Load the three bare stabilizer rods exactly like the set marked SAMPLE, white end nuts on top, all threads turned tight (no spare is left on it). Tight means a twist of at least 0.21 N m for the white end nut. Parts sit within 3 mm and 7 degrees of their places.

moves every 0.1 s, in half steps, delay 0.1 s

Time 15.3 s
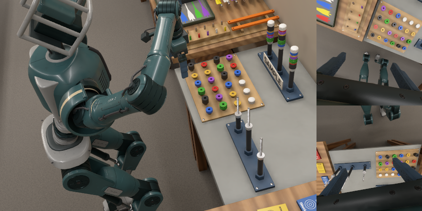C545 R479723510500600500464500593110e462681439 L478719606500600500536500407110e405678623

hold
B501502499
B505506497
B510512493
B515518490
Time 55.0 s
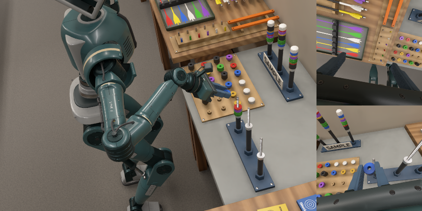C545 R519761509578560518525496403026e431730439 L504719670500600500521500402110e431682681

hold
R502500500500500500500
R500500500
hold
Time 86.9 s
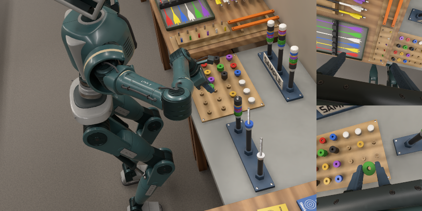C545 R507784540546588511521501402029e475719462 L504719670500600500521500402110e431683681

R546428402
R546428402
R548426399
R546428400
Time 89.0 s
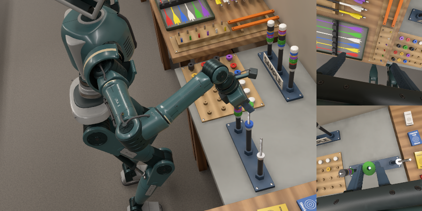C545 R534751481546588510521500402029e444724442 L504719670500600500521500402110e431683681

R500560500
R500564500
R500556500
R500540500
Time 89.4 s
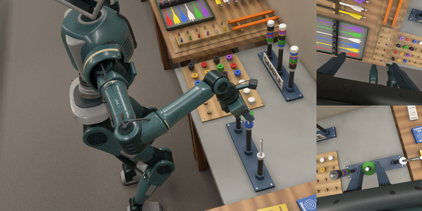C545 R534764481546588510521500402030e442726442 L504719670500600500521500402110e431683681

R498524500
R500510500500500500514
hold
hold
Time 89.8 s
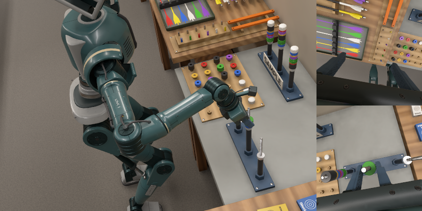C545 R534770481546588510521500402036e441726441 L504719670500600500521500402110e431683681

hold
hold
hold
R487498498
R471494497
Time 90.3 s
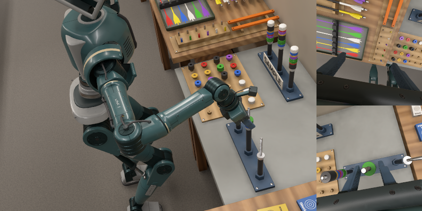C545 R534770481546588510521500402044e442726441 L504719670500600500521500402110e431683681

R452494503
R438498518
R444510549
R456524582500500500500
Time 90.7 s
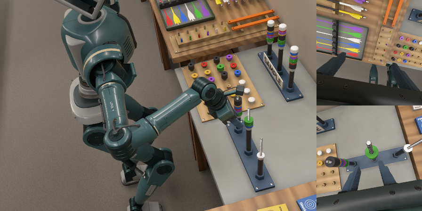C545 R523769484547588510521500402044e434729440 L504719670500600500521500402110e431683681

R466534602
R470538611
R479538616
R488538618e604478541
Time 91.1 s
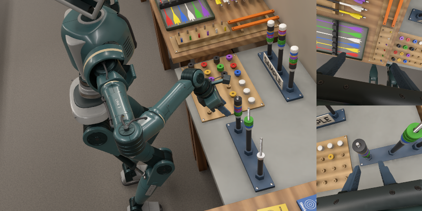C545 R516776506547588510521499402044e441727441 L504719670500600500521500402110e431683681

R496536619e617476557
R504534619502500502500
R510536618
R514536617
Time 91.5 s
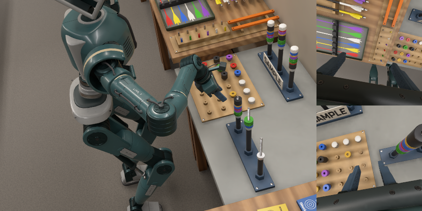C545 R516784532547588510521500402044e466723453 L504719670500600501521500402110e431683681

R516536617e593508604
R516534617e580512613
R516534619e569512615
R516534617
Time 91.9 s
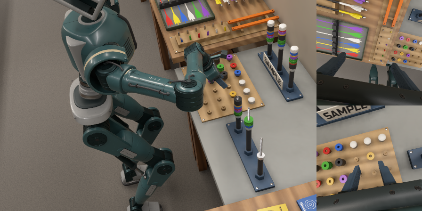C545 R519792558547588510521500402044e487724477 L504719670500600500521500402110e432683680

R514532605
R513526591
R510518563
R507510539
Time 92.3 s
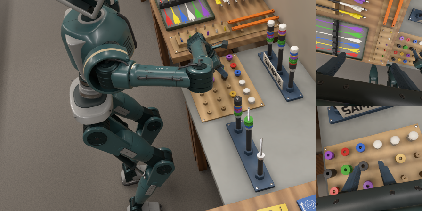C545 R522798578547588510521499402044e496729500 L504719670500600500521500402110e431683681

R503504518
hold
hold
hold
hold
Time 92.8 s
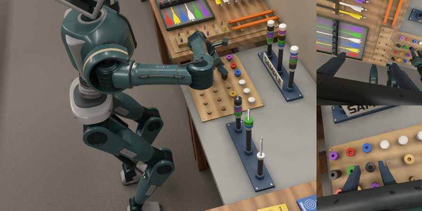C545 R523799583547588510521500402044e497731505 L504719670500600500521500402110e431683681

R502500498
hold
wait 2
R500510500
R500524500
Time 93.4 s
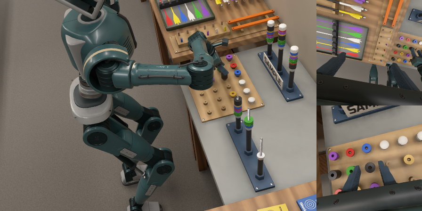C545 R523799583547588510521500402044e497731505 L504719670500600500521500402110e431683681

R500538500500500502500e500516508
R502544502e500518508
R500534502
R500520500
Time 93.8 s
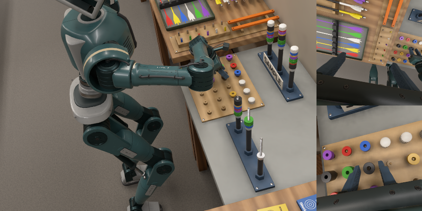C545 R523807583546588510521500402044e496734506 L504719670500600500521500402110e431682681

R500508500
hold
hold
R500500500500500500473
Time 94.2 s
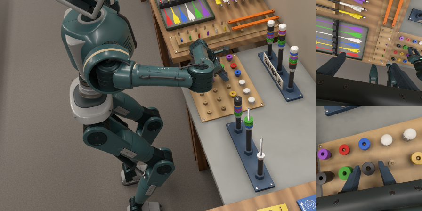C545 R523809583547588510521500402044e496736507 L504719670500600500521500402110e431683681

hold
hold
hold
hold
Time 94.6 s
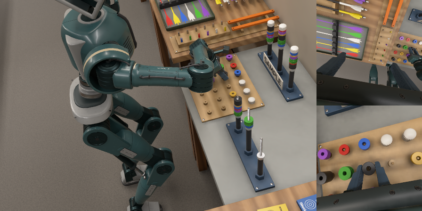C545 R523809583547588510521500402029e496736507 L504719670500600500521500402110e431683681

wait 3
R500486500
R500470498
R502450487
R505440471
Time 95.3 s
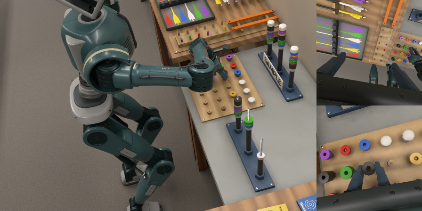C545 R523806583546588510521500402028e496734506 L504719670500600500521500402110e431683681

R507438440
R510438413e477456409 Le500502500
R513438396500500498500e464456397
R512436390e451460391
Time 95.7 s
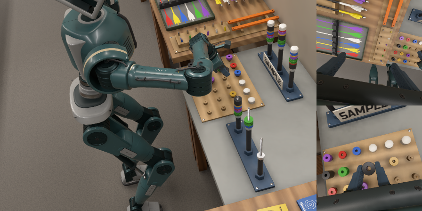C545 R524793571546588510521500402028e494726492 L504719670500600500521500402110e431683681

R511436388
R513436388
R513434388
R513434388e424488419
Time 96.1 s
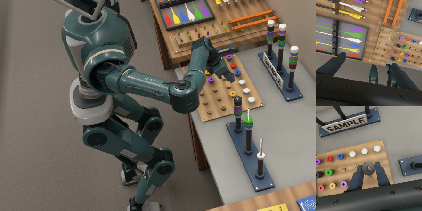C545 R527779547547588511521501402028e481720469 L504719670500600500521500402110e432683681

R514434390e421490427
R514436390
R513438388498500498500
R513434388
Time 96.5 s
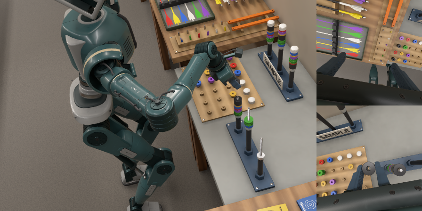C545 R529765523546588511521501402028e464718453 L504719670500600500521500402110e431683681

R511436388
R513440388
R512456394
R512474404
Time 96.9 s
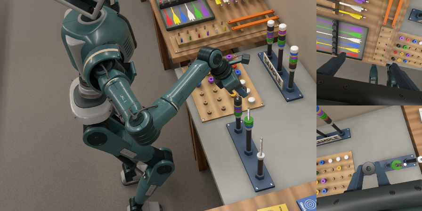C545 R532752498547588511522500402028e450721445 L504719670500600500521500402110e432683681

R509490429
R504500456
R502502479
hold
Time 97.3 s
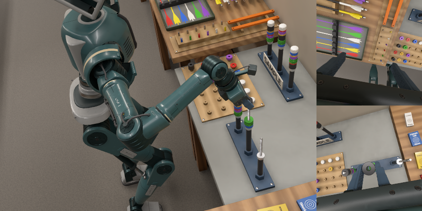C545 R534748483547588511522501402028e445724443 L504719670500600500521500402110e431683681

hold
hold
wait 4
R500504502
R500510502
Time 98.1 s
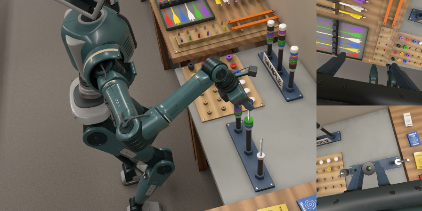C545 R534749481547588510522500402028e445724442 L504719670500600500521500402110e431683681

R500514500
R500518500
R498538500
R498556500
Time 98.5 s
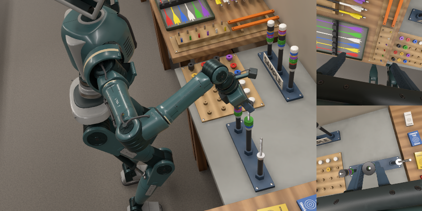C545 R534751481547588510522500402028e444724442 L504719670500600500521500402110e432683681

R500558500
R500548500
R500528500
R500510500500500500516
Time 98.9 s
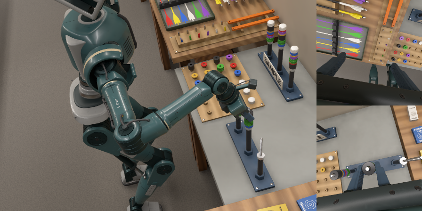C545 R534763481547588510521500402028e442726442 L504719670500600500521500402110e432683681

R500502500
hold
hold
hold
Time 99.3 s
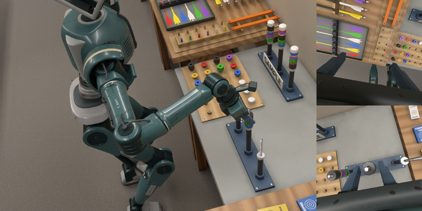C545 R534765481547588510521500402044e442726442 L504719670500600500521500402110e431683681

hold
R487496498
R471490495
R449484491
R434484496
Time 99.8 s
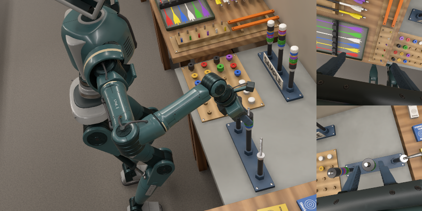C545 R531764481547588510521500402044e439727441 L504719670500600500521500402110e432683681

R434500519e454520494
R446520547e475516499
R459540575
R471552595
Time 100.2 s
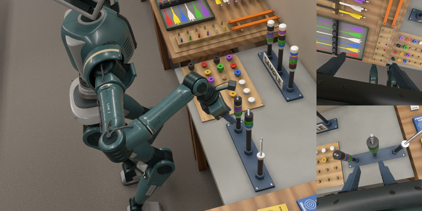C545 R518764485547588510521500402044e430730439 L504719670500600500521500402110e431683681

R485560605
R498560608
R513558610
R524554607
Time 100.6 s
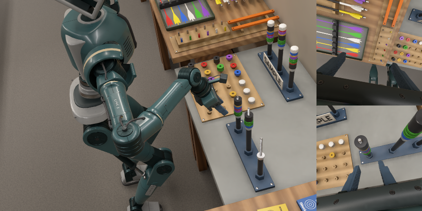C545 R514776507547588510521499402044e443726442 L504719670500600500521500402110e431683681

R530552606502500502500e621484567
R535552607e617494582
R537552607e606504588
R534552604e593512592
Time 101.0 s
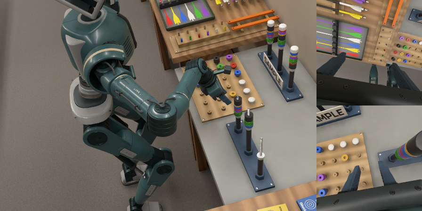C545 R520788530547588510521500402044e469723456 L504719670500600501521500402110e431683681

R532546596e576516589
R528540582e560518580
R519530557
R515516534
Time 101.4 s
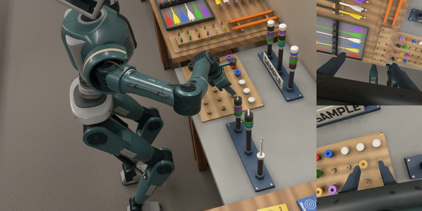C545 R527798551547588510522500402044e486727476 L504719670500600500521500402110e431683681

R509506515
R503500504
hold
hold
hold
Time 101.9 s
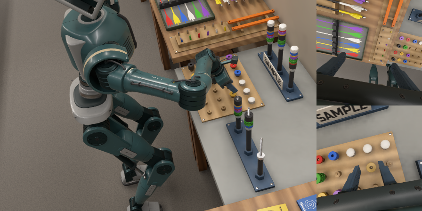C545 R529800556547588510521500402044e489728480 L504719670500600500521500402110e431683681

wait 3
R502500498
hold
R500500500
hold
R500506500
R498516500
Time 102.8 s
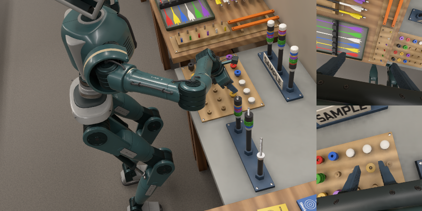C545 R529800555547588510521500402044e489728480 L504719670500600500521500402110e431683681

R498530500
R498542500
R500542500
R500530500
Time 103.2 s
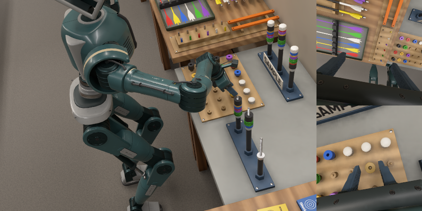C545 R529805555547588510521500402044e489731481 L504719670500600500521500402110e431683681

R500514500
R500504500
hold
R500500500500500502472
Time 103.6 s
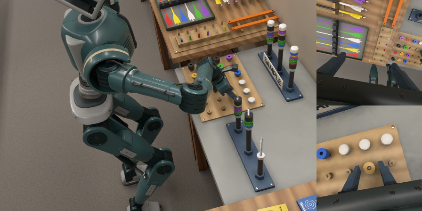C545 R529810555547588510522500402044e489734482 L504719670500600500521500402110e431683681

hold
hold
hold
hold
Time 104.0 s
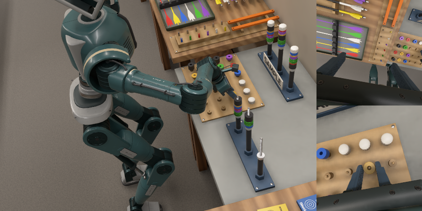C545 R529810555546588510522500402029e489734482 L504719670500600500521500402110e431683681

hold
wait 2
R500486500
R500470498e499480494
R498450490e492470481
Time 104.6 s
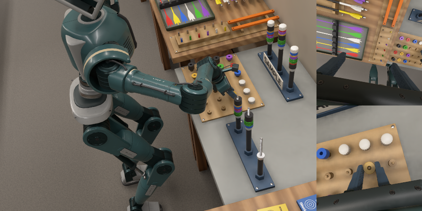C545 R529810555546588510522500402028e489733481 L504719670500600500521500402110e431683681

R497434476e486462468
R495424452e470458447 Le500502498
R491420429e452460430
R491414418500500498500
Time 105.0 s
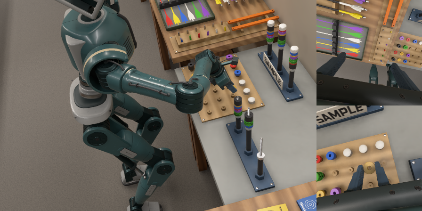C545 R528796550546588510521500402028e485726474 L504719670500600500521500402110e431683681

R490412416
R490414414
R490412414
R490412412
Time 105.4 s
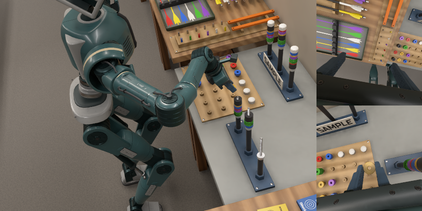C545 R526777532547588511521500402028e470720458 L504719670500600500521500402110e431682681

R492412414498500500500
R497418409
R504426404
R519442395
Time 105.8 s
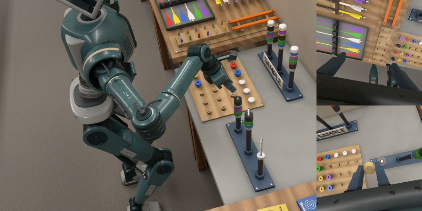C545 R524758513547588511522500402028e454720447 L504719670500600500521500402110e431682681

R530462390
R538482399
R539494413
R529502439
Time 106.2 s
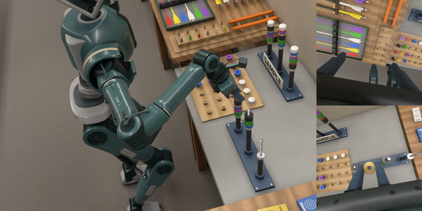C545 R529750491546588511522501402028e445723443 L504719670500600500521500402110e431682681

R519502462
R509500482
hold
R500500500
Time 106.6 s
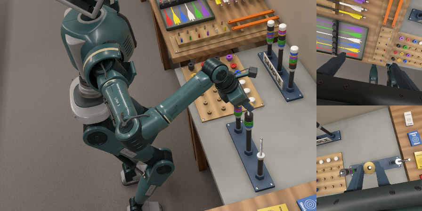C545 R534750481546588511522501402028e444723442 L504719670500600500521500402110e431682681

hold
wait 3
R498500502
hold
R500500500
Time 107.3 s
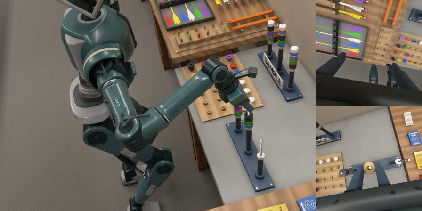C545 R533750481546588511522500402028e444723442 L504719670500600500521500402110e431682681

hold
hold
R500506500
R500510500
R500514500
